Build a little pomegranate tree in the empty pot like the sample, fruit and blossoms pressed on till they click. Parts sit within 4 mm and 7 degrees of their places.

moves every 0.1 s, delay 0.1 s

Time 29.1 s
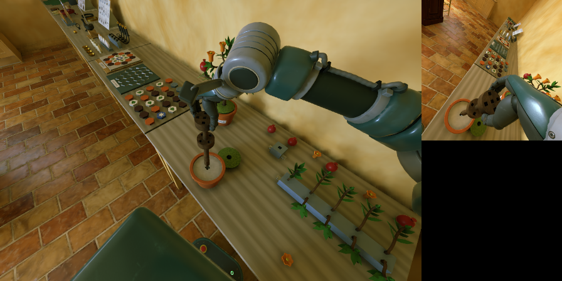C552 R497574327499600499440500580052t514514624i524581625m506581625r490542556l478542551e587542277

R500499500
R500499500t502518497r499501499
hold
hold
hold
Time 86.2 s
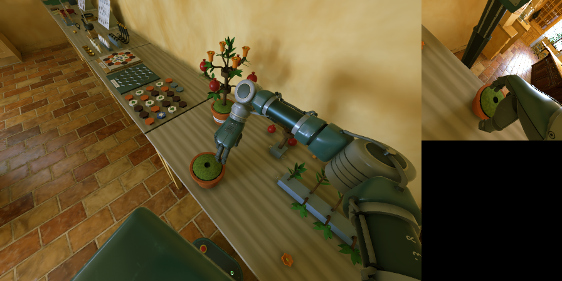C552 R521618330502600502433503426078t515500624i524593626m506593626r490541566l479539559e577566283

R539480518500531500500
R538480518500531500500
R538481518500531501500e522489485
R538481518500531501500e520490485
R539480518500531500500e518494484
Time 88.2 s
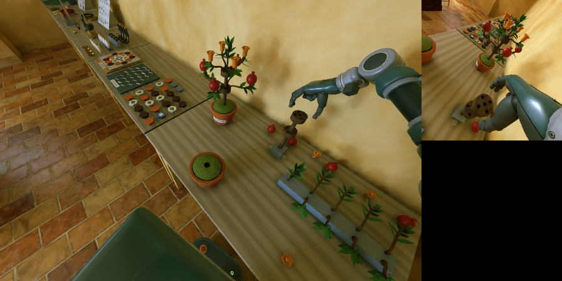C552 R590597363500600499434500575078t515500625i524593626m506593626r490541566l479539559e600554266

hold
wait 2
R497499500
R496499500
hold
hold
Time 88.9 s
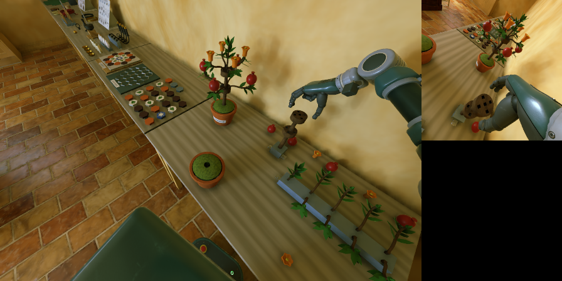C552 R590597363500600500434500575078t515500625i524593626m506593626r490541566l479539559e599554266

R498499499
hold
R498500499
R499508499
R499516499
R499518499501501500500
R498515499
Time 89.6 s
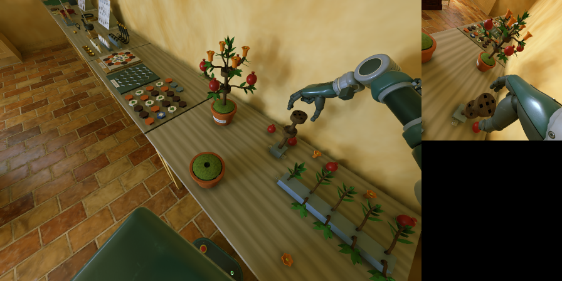C552 R590601363500600500434500575078t515500625i524593626m506593626r490541566l479539559e600556266

R498511499
R498508499500500500500
hold
hold
hold
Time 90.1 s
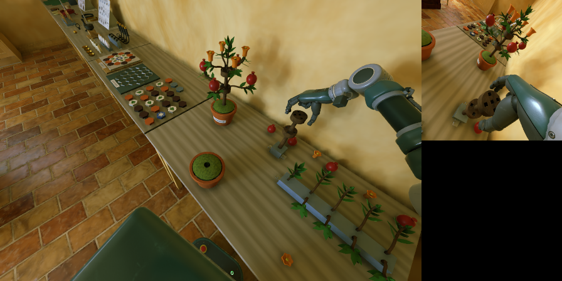C552 R590605363500600500435500576078t515500625i524593626m506593626r490541566l479539559e600559265

Rt500502500i500498500m500498500
Rt500504500i500496500m500496500
Rt500504500i500495500m500496500
Rt500504500i500495500m500495500
Rt500504500i500495500m500495500
Rt500504500i500495500m500495500
Rt500504500i500495500m501495500
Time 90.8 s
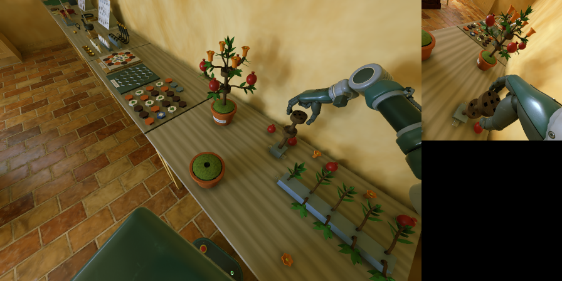C552 R590605363500600500435500576065t515506624i524585625m506586626r490541566l479539559e600559265

Rt500504500i500495500m501495500
Rt500504500i500495500m500495500
Rt500504500i500495500m500494500
Rt500499500i500499500m500494500
Rt500503500i500499500m500498499
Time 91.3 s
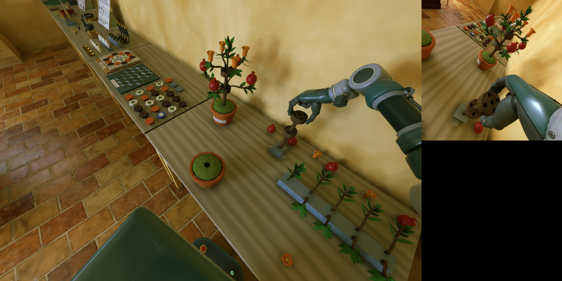C552 R590605363500600500435500576055t515510624i524579626m506579626r490541566l479539559e600559265

Rt500511499i500496499m500497498r500500498l500500498
Rt501519498i499492499m500494498r500500497
Rt501519498m500492498l500500497
R498498500t501519498i499490499m499490498r500500497
R498496500r500500497l501501498
R498490499l501501498
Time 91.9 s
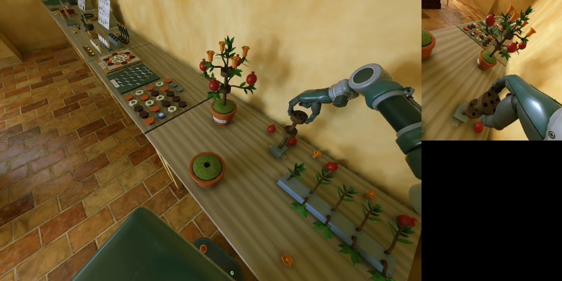C552 R590605363500600500435500576052t515511624i524578625m506578625r490541563l479540556e600559265

R498484499r500500497l500501498
R498478499
R498475499r499500497l500500498
R498475499
R498479499r500501498l500501498e498486504
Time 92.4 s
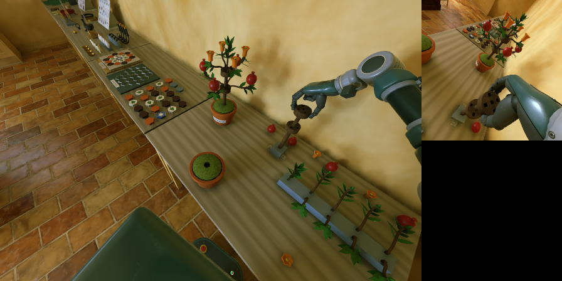C552 R590596363500600500435500576052t515511624i524578625m506578625r490540559l479541553e600555265

R499487500e497490503
hold
R498499499m501491498r499501499l500500499
hold
hold
